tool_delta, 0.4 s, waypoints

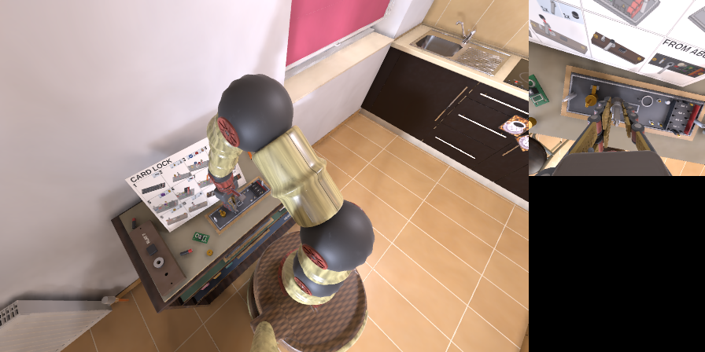R -146 840 381, 1 100 0, 55 -1 84, 21. Base. Camera 901, 0 84 54, 100 0 0

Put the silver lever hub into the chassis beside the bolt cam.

R501500511500500500491 B500500500
